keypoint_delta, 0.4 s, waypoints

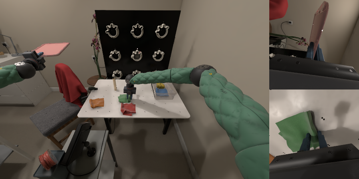R -47 630 708, -7 100 1, 100 7 -7, 24. L -635 208 678, -22 -11 97, 2 -99 -11, 6. Base. Head 2 36. Camera 645, 0 60 80, 100 0 0

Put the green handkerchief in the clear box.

R494500500513501499488499501 L500500500500504500500495500 B500500500 E500500
